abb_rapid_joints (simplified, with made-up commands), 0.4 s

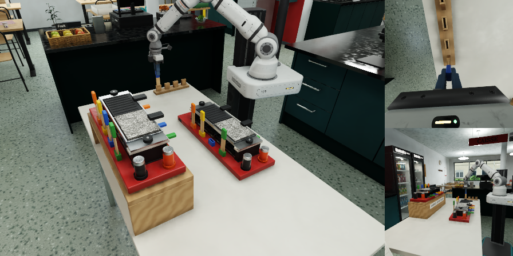R joints 119 47 86 -1 47 -43, -242 -536 136, -1 0 -100, 97 24 -1, 11. Torso joints 611. Base. Camera 1233 -729 719, -80 22 -56, 27 96 0
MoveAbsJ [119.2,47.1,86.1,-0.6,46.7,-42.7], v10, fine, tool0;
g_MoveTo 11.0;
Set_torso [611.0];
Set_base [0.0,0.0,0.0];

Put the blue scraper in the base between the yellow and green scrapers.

MoveAbsJ [118.2,40.4,87.4,0.1,52.0,-44.1], v200, fine, tool0;
g_MoveTo 0.0;
Set_base [0.2,0.0,0.0];
